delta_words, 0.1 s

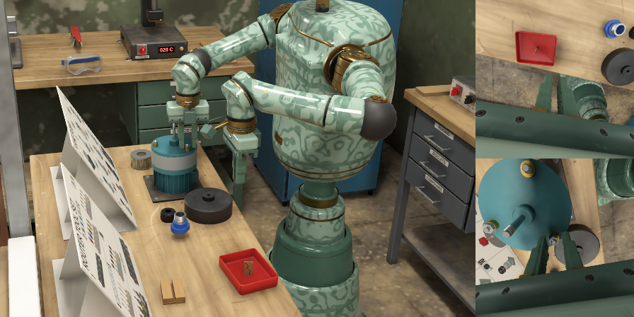R -111 816 1725, 0 100 0, 98 0 22, 23. L 29 738 1388, 0 100 0, -32 0 95, 10. Base. Camera 979, 2 45 90, 100 -4 0

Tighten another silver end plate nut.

R away 1 tipaway 0 close 23 L right 0 open 1 B500500500
